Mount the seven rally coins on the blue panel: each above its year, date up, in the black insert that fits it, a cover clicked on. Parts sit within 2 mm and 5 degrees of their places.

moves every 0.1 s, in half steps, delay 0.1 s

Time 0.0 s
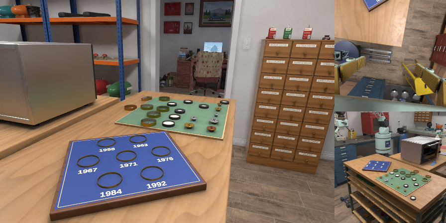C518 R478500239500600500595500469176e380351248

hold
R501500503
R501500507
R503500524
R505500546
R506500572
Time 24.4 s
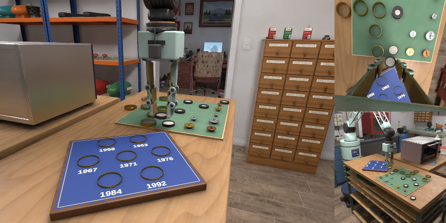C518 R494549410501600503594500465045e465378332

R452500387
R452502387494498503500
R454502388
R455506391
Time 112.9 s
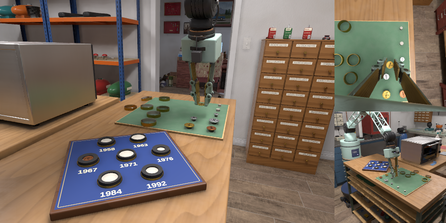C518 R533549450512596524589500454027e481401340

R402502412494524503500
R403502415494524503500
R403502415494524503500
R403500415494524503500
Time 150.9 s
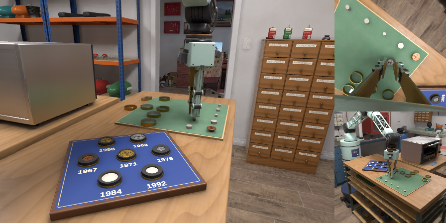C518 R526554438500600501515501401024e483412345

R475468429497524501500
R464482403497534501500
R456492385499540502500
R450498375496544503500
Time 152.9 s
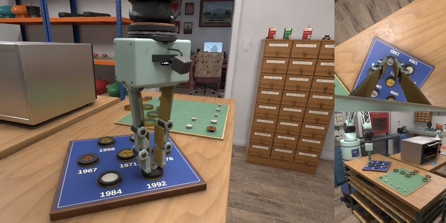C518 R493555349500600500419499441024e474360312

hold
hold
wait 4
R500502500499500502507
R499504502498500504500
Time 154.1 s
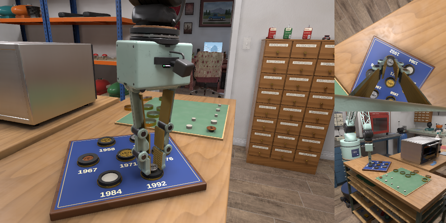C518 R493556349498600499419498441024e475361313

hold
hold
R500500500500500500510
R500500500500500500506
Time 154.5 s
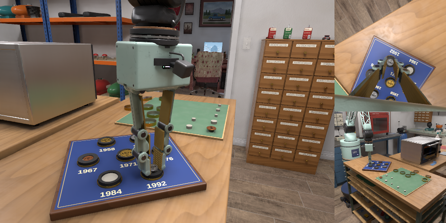C518 R493556349498600499419498441024e475361313

hold
hold
hold
hold
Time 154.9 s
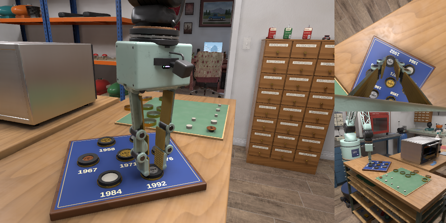C518 R493556349498600499419498441031e475361313

hold
hold
R500494500
R502484501
R505474507500496500500
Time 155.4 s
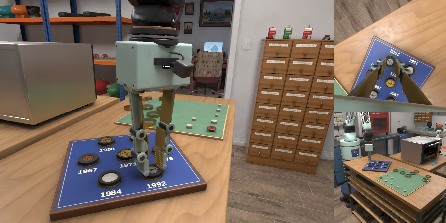C518 R493555349498600499419498441031e475360312

R513468518500490500511
R526472537498480499500
R541478559500470500500
R557490584500460500500
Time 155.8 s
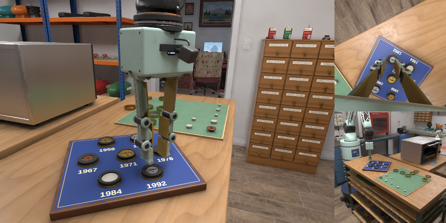C518 R496550353499600499424498435037e474358310

R570498597500452500500
R575502605501448498500
R577502608504444497500
R577502610505444498500
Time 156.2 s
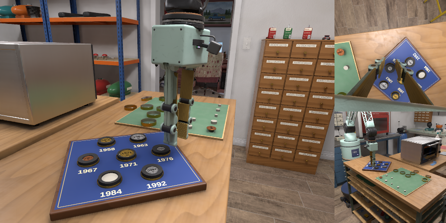C518 R509548372498600497449497414042e479366316

R577504610505446498500
R577504610506446497500
R575506609506446497500
R569510599506450497500
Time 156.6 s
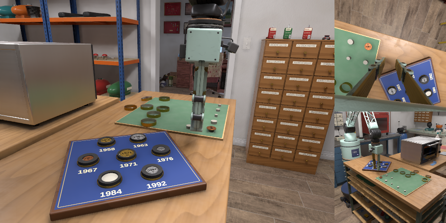C518 R525548394498600497486497401042e485380324

R560514585506458497500
R542514561506470497500
R526512539506480497500
R514512521
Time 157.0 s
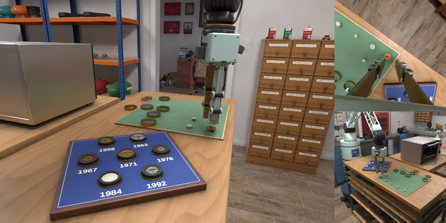C518 R537551413499600498518498402042e491397332

R505508507
R502504501504500497500
R500502500
hold
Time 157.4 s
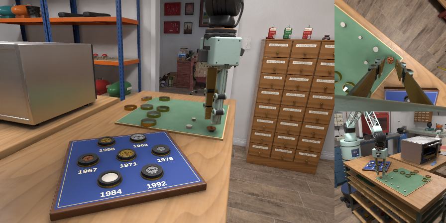C518 R539552414500600499521500402042e491397332

hold
hold
hold
R498508499
R498518499
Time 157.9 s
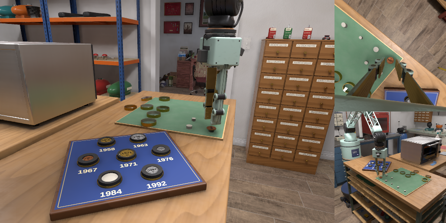C518 R539552414500600500521500402042e491397332

R498526499
R500528500
R500522500
R500516500
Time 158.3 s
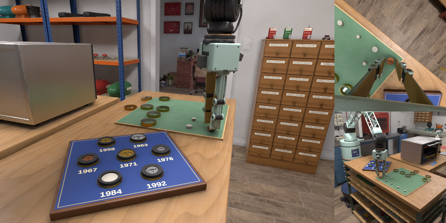C518 R538557414500600500521500402042e492400334

R500510500
hold
hold
R500500500500500500483
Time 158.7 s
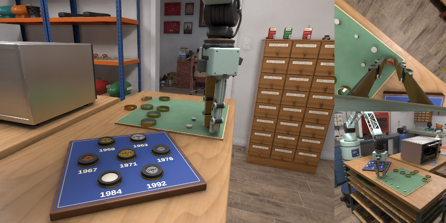C518 R538559414500600500521500402042e492401334

hold
hold
hold
hold
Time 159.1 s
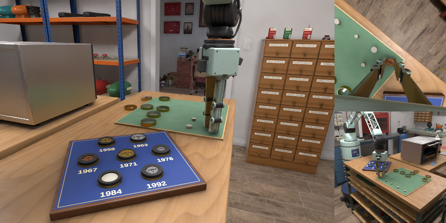C518 R538559414500600500521500402030e492401334

hold
R500500500500500500493
R500500500500500500504
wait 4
R500490500
R498478499
R494462494500502500500
R487456486500508500500
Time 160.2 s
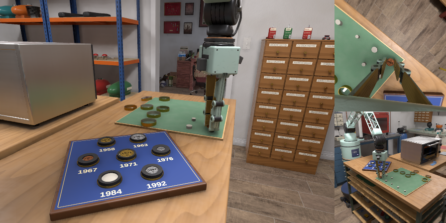C518 R538556414500600500521500402030e491398333

R472458469499516502500
R454468450499522502500
R436482433497530501500
R425492420497538501500
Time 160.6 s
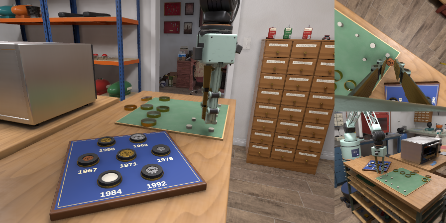C518 R533549408500600501511501401030e488389329

R419500415497542501500
R416500411496542503500
R417500409495542504500
R417500409495542504500
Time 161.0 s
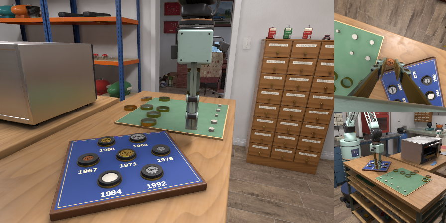C518 R517549391502600502482502402030e480374322

R416500411495542504500
R416500411496542503500
R417500409495542504500
R417500409495542504500
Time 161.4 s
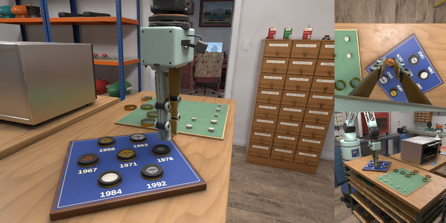C518 R497549370502600502450502413030e470361315

R418504412495542504500
R419510415496540503500
R425514420496538503500
R435518431496532503500
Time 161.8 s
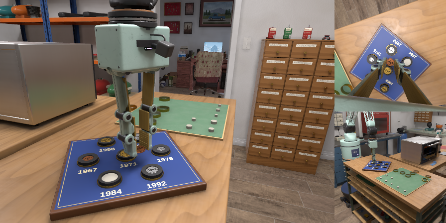C518 R483549354501600502429502429030e464356312

R456520451495524504500
R472520469496514503500
R487518486496506503500
R496512495499502502500
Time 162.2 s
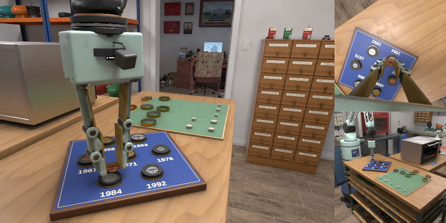C518 R472553342501600500417501444030e460355313

R500506500
hold
hold
hold
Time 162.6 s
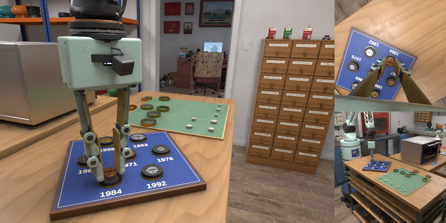C518 R472555342500600500417500444030e461356314

hold
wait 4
R500504500502500501507
R500506500504502502500
R500508500
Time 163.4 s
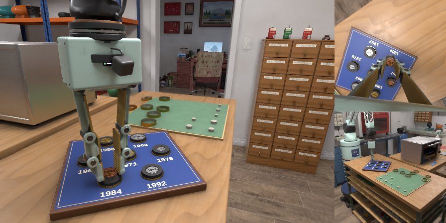C518 R472555342500600500417500444030e461356314

R500504500502500501500
R500504500
R500502500
hold
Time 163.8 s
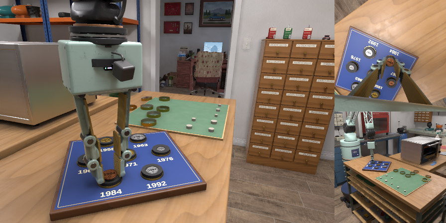C518 R472556342499600502417500444030e462357314

hold
R499500502500500500510
R499500502500500500506
hold
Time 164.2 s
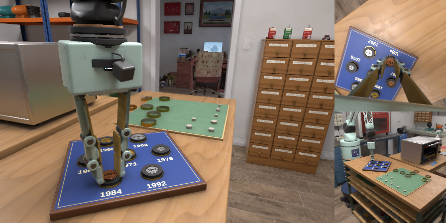C518 R472556342499600502417500444030e462357314

hold
hold
hold
R501500498500500500494
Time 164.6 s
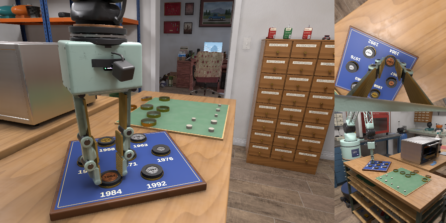C518 R472556342499600502417500444041e462357314

hold
hold
hold
R499494502
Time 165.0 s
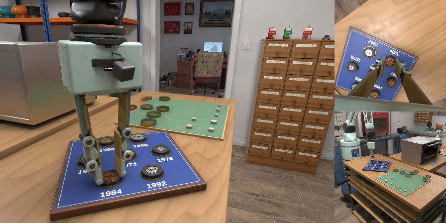C518 R472556342499600502417500444035e462357314

R501484503
R501474510
R503470520502502501531
R506472544504504502500
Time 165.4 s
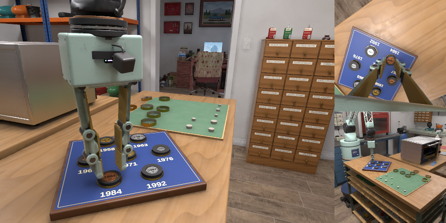C518 R472552344499600502417500444035e461355312

R511478568505506503500
R515488597507508504500
R518498617508510507500
R520500627511510506500
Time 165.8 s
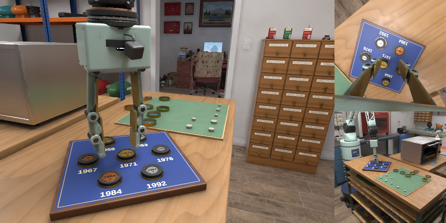C518 R475549362497600506414500449066e461356313

R520502630511510506500
R519500629513510505500
R519500631513512505500
R519500631514512503500
